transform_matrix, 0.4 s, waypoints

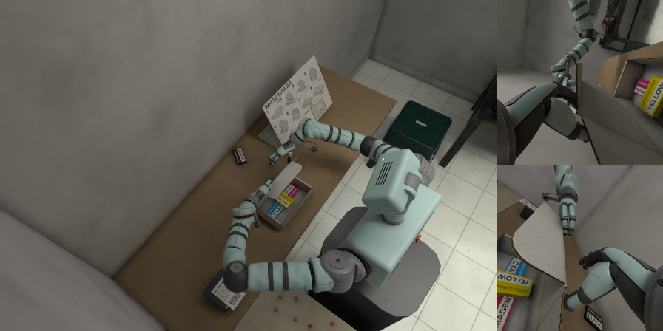R 521 -64 191, 3 30 -95, 42 86 29, 76, tips 16 -4 105, 18 84 105, 4 84 105. L 494 81 199, 45 -47 -75, 17 88 -45, 54, tips 13 -7 105, 17 -73 106, 4 -74 105. Base. Camera 14 586 1542, 38 -35 -86, -74 -66 -6
right matrix: -0.907 0.420 0.034 0.521 0.410 0.861 0.301 -0.064 0.097 0.287 -0.953 0.191; gripper: 0.076; thumb: 0.016 -0.004 0.105; index: 0.018 0.084 0.105; middle: 0.004 0.084 0.105
left matrix: -0.874 0.169 0.455 0.494 -0.077 0.877 -0.474 0.081 -0.479 -0.449 -0.754 0.199; gripper: 0.054; thumb: 0.013 -0.007 0.105; index: 0.017 -0.073 0.106; middle: 0.004 -0.074 0.105
base: 0.000 0.000 0.000

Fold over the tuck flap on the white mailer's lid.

right matrix: -0.907 0.421 0.034 0.521 0.410 0.861 0.301 -0.066 0.098 0.287 -0.953 0.191; thumb: 0.014 -0.005 0.105; index: 0.018 0.083 0.105
left matrix: -0.874 0.168 0.455 0.494 -0.077 0.878 -0.473 0.081 -0.479 -0.449 -0.754 0.199; gripper: 0.058; thumb: 0.013 -0.004 0.105; index: 0.018 -0.075 0.105; middle: 0.004 -0.075 0.105
